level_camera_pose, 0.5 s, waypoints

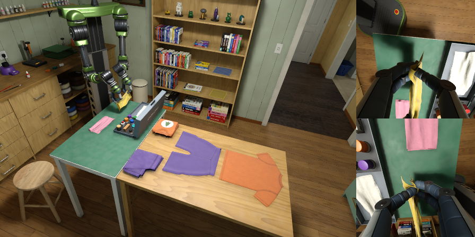R -466 968 1551, 0 100 0, -94 0 33, 0, tips 0 -5 142, 12 7 145, -12 7 145. L -407 968 1711, 0 100 0, 94 0 -33, 0, tips 0 4 142, 12 -8 145, -12 -7 145. Base. Camera 1895, 3 58 81, 100 -6 0
R384742638500600500406500533000t500500500i500500500m500500500 L398742678500600500594500467000t500500500i500500500m500500500 B500500500

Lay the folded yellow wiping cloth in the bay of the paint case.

R434743622500600500406500533000t500519489i500485493m500484492 L448743662t500482489i500516492m500516492
